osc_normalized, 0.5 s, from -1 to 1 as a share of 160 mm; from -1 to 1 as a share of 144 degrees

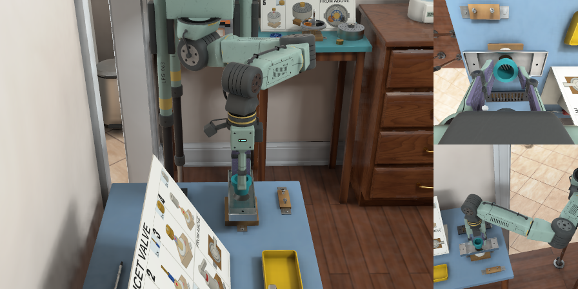R 768 138 931, 0 0 -100, 100 6 0, 47. Base. Camera 1890 156 1674, -86 -6 -51, -6 100 -1

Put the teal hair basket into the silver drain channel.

[-0.005, 0.002, -0.190, 0.000, 0.000, 0.000, 0.38, 0.000, 0.000, 0.000]
